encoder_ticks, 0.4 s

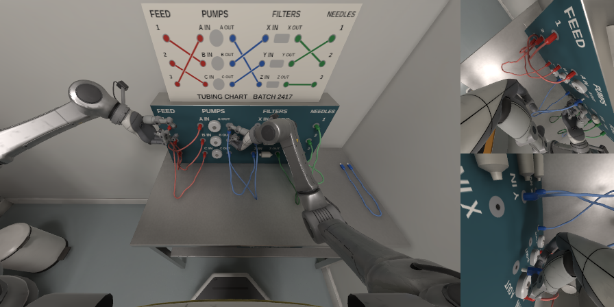R joints 32 13 -9 102 -135 80 -20, 667 11 270, 62 79 0, -1 0 -100, 2, tips 17 37 122, 20 63 124, 7 48 68, -11 47 60. L joints 46 75 -42 102 -59 64 -66, 553 184 360, 0 -99 -13, -11 -13 99, 17, tips 16 -27 122, 17 -74 123, 7 -47 80, -11 -43 72. Torso joints 785. Base. Head 0 46. Camera 136 2 685, 69 0 -72, 0 -100 0
2417,2197,1947,3212,511,2959,1820,2,17,37,122,20,63,124,7,48,68,-11,47,60,2568,2899,1574,3214,1382,2780,1294,17,16,-27,122,17,-74,123,7,-47,80,-11,-43,72,785,0,0,2048,2048,2571

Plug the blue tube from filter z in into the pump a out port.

2450,2199,1954,3160,547,2987,1815,0,19,49,118,21,51,118,7,49,67,-11,47,60,2568,2898,1574,3213,1382,2780,1294,17,16,-27,122,18,-74,123,7,-47,81,-11,-43,72,785,0,0,2048,2048,2571
